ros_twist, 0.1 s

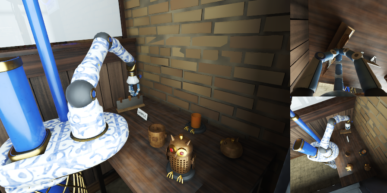R 366 488 107, 0 1 -100, 13 -99 -1, 0, tips 0 -7 147, 6 4 147, -7 4 148. Base. Camera 145 -647 561, 24 89 -38, 96 -29 -7

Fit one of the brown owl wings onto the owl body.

twist: {linear: {x: -0.012, y: -0.006, z: 0.087}, angular: {x: 0.00, y: 0.00, z: 0.00}}
gripper: {position: 0.000}
thumb: {thumb_x: 0.000, thumb_y: -0.010, thumb_z: 0.004}
index: {index_x: 0.012, index_y: 0.004, index_z: 0.001}
middle: {middle_x: -0.015, middle_y: 0.005, middle_z: 0.002}
cmd_vel: {linear: {x: 0.000, y: 0.000}, angular: {z: 0.00}}
